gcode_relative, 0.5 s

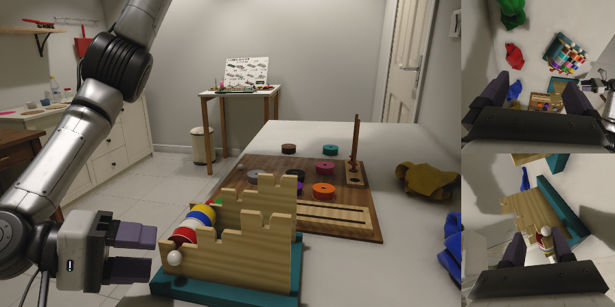R 393 -223 94, -47 84 -28, 7 -28 -96, 48. L 607 136 402, 0 0 -100, 0 -100 0, 94. Base. Camera 654 6 356, -88 -31 -35, -32 95 -6

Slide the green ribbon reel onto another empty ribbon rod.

T1 G91 G1 X-33.1 Y1.2 Z51.2 A-5.8 B-15.9 C7.9 S64.5
